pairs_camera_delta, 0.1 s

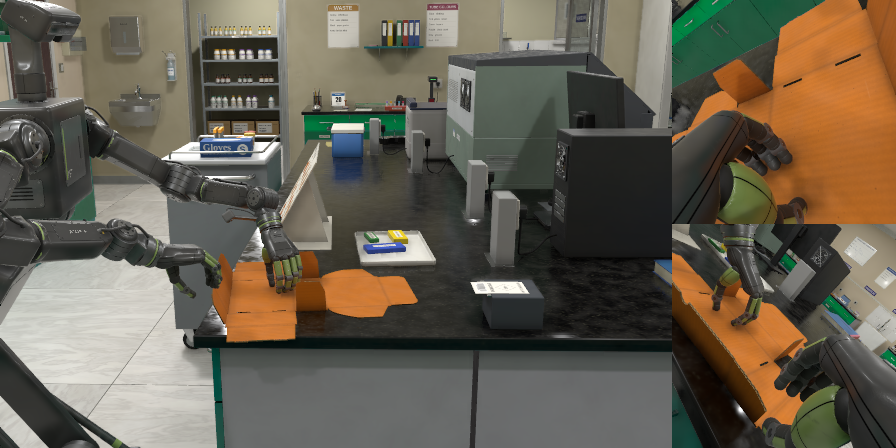R -291 135 1520, 33 83 45, 76 -52 40, 30, tips 16 26 124, 21 70 125, 4 72 125, -12 73 122, -28 75 109. L -148 152 1767, 1 97 24, -48 -21 85, 36, tips 16 -23 123, 20 -73 125, 4 -74 125, -12 -76 122, -27 -78 109. Base. Camera 600, -1 -97 -25

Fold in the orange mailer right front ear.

R: position x=-20 y=+25 z=-13 rotation rx=+0.7 ry=+2.0 rz=+0.2 grip=+6 thumb thumb_x=+0 thumb_y=-5 thumb_z=+1 index index_x=+0 index_y=+2 index_z=+0 middle middle_x=+0 middle_y=-1 middle_z=+0 ring ring_x=+0 ring_y=+0 ring_z=+0 little little_x=+0 little_y=+0 little_z=+0 | L: position x=-4 y=+12 z=+6 rotation rx=+0.3 ry=-0.1 rz=+0.4 grip=+4 thumb thumb_x=+0 thumb_y=+2 thumb_z=+1 index index_x=+0 index_y=-2 index_z=+0 middle middle_x=+0 middle_y=+0 middle_z=+1 ring ring_x=+0 ring_y=+0 ring_z=+0 little little_x=+0 little_y=+0 little_z=+0 | base forward=+0 left=+0 turn_left=+0.0
